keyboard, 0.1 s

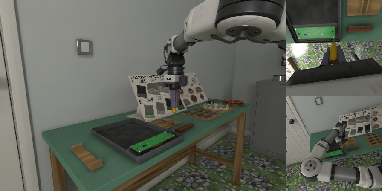R 129 140 639, 1 100 0, 60 0 80, 19. Base. Camera 299, 0 16 99, 100 2 0

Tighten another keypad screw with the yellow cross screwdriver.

> a2 e13 x9
